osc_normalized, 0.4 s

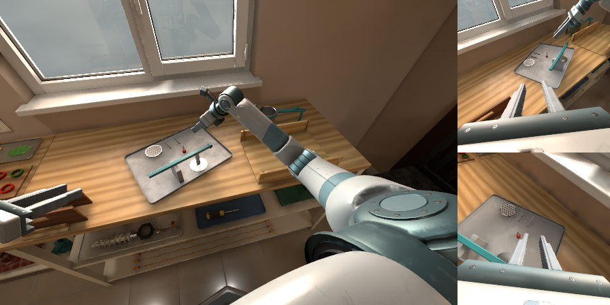R 759 -236 143, 58 33 -75, 49 -87 0, 30. L 575 209 228, 57 -58 -58, -71 -70 0, 42. Base. Camera 125 -39 676, 59 -34 -73, -49 -87 0

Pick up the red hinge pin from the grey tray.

[0.007, 0.302, -0.134, -0.016, 0.026, 0.021, 0.54, 0.001, 0.002, -0.001, 0.000, 0.000, 0.000, 0.35, 0.000, 0.000, 0.000]
